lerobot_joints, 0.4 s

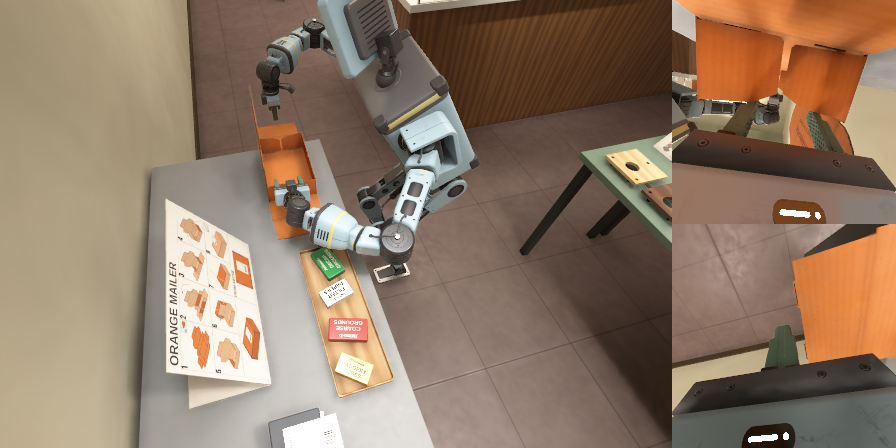R joints 137 57 -106 106 97 -84 48, 504 -306 23, -1 1 -100, -1 100 1, 0. L joints 100 59 -73 103 145 -49 -77, 513 142 83, 3 -95 -30, 100 1 5, 68. Torso joints 322. Base. Camera 563 1036 1000, -15 -59 -80, -97 23 1
{"right_j1.pos": 136.6, "right_j2.pos": 56.9, "right_j3.pos": -106.2, "right_j4.pos": 106.4, "right_j5.pos": 96.7, "right_j6.pos": -83.6, "right_j7.pos": 47.7, "right_grip.pos": 0, "left_j1.pos": 100.0, "left_j2.pos": 59.3, "left_j3.pos": -73.3, "left_j4.pos": 102.8, "left_j5.pos": 145.1, "left_j6.pos": -48.9, "left_j7.pos": -77.4, "left_grip.pos": 62, "t1.pos": 322.0, "forward.pos": 0.0, "left.pos": 0.0, "turn_left.pos": 0.0}

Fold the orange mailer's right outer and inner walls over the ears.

{"right_j1.pos": 135.9, "right_j2.pos": 55.3, "right_j3.pos": -106.1, "right_j4.pos": 106.1, "right_j5.pos": 96.0, "right_j6.pos": -83.2, "right_j7.pos": 48.5, "right_grip.pos": 0, "left_j1.pos": 99.9, "left_j2.pos": 58.7, "left_j3.pos": -74.9, "left_j4.pos": 102.3, "left_j5.pos": 144.1, "left_j6.pos": -50.1, "left_j7.pos": -75.8, "left_grip.pos": 61, "t1.pos": 321.5, "forward.pos": 0.0, "left.pos": 0.2, "turn_left.pos": 0.0}
